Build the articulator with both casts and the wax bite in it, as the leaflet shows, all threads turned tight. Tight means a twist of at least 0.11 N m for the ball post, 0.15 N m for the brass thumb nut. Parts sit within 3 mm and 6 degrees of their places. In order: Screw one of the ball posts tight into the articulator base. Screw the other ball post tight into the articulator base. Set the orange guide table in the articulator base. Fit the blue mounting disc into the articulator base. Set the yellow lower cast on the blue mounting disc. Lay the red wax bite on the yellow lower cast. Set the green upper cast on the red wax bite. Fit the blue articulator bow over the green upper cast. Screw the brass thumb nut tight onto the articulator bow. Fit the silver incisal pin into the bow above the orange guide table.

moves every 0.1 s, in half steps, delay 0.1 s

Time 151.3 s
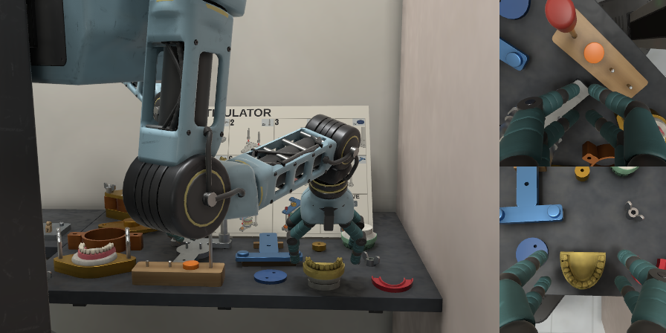C510 R527575502503589545600500494082t519451631i519549631m481550631r481450631e475530419 L465572522500600500418500443009t518514630i519489630m481488630r481511630e418482570

L515506440
L512516448
L507522467
L501518486
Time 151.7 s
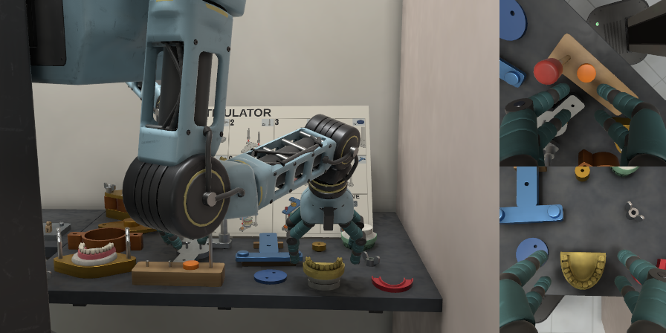C510 R527575502503589545600500494082t519451631i519549631m481550631r481450631e475530419 L468573514500600500418500443032t518524631i519476631m481477631r481524631e424485567

L498510496
hold
hold
hold
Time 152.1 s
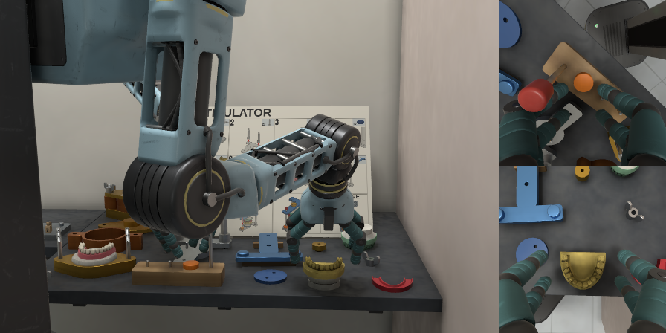C510 R527575502503589545600500494082t519451631i519549631m481550631r481450631e475530419 L468576512500600500418500443033t518525631i519475631m481476631r481525631e425487566

L498512499
L497524497501500498500
L496532499
L496530499
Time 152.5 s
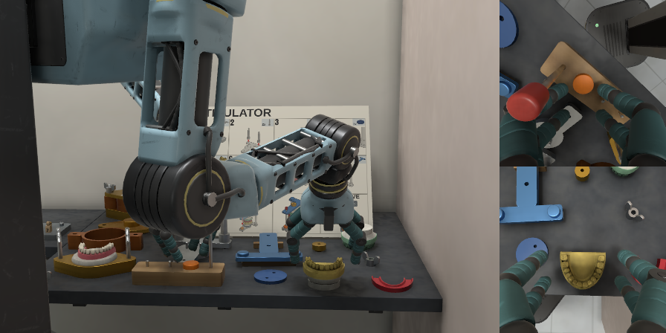C510 R527575502503589545600500494082t519451631i519549631m481550631r481450631e475530419 L468578512500600500418500443033t518525631i519475631m481476631r481525631e426487565

L497522500
hold
hold
hold
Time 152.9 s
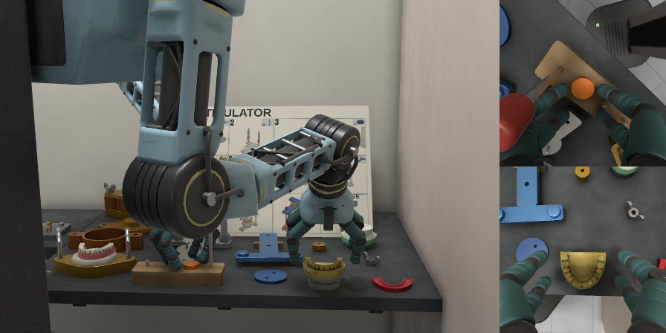C510 R527575502503589545600500494082t519451631i519549631m481550631r481450631e475530419 L468581512500600500418500443033t518525631i519475631m481476631r481525631e426489564

L498504499t500494500i500506500m500506500r500494500
L498502499t500499500i500503500m500502500r500498500
Lt500495499i500508498m500507498r500492498
Lt500494498i500511497m500508497r500490497
Lm500508498
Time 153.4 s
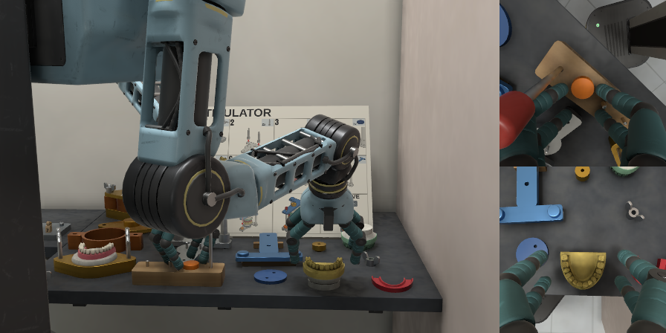C510 R527575502503589545600500494082t519451631i519549631m481550631r481450631e476530419 L468581512500600500418500443030t518522631i519476631m481479631r481523631e426489564

Lr500494499
Li500507499
Lt500496499r500498500
Lm500501500
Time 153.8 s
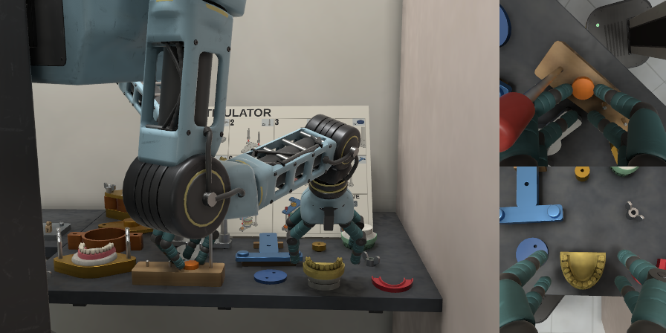C510 R527575502503589545600500494082t519451631i519549631m481550631r481450631e476530419 L468581512500600500418500443023t518520630i519481630m481486629r481514629e426489564

Lt500495499i500507498m500501500
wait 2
L498500499
L498498499
L498496499
L498494499
hold
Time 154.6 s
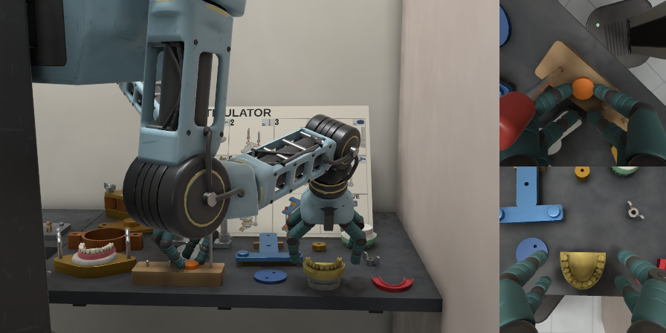C510 R527575502503589545600500494082t519451631i519549631m481550631r481450631e475530419 L468581512500600500418500443022t518519630i519481630m481487629r481513629e426489564

L498494499
L498494499
L498494499
hold
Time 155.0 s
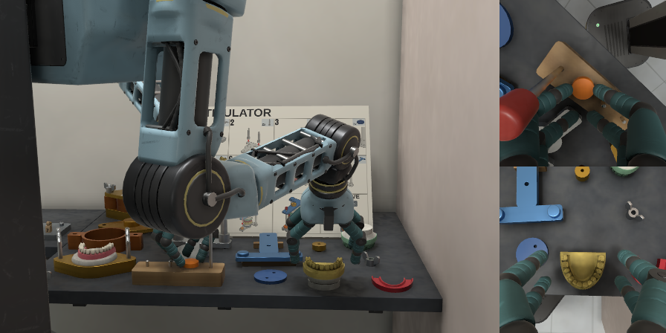C510 R527575502503589545600500494082t519451631i519549631m481550631r481450631e475530419 L468580512500600500418500443022t518519630i519481630m481487629r481513629e426489565

hold
hold
L497484500
L499470502
L496458507
